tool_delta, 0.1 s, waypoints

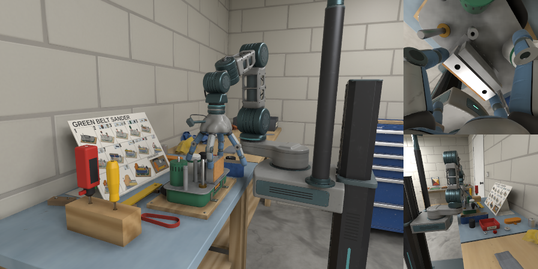R 50 236 883, 0 100 0, 31 0 95, 107, tips 0 -62 157, 98 0 155, 0 65 158, -98 0 156. Base. Camera 370, 0 17 99, 100 -1 0

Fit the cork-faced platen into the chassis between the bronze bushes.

R500500500500500499505t500498500i501500500m500502500r500500500 B500500500
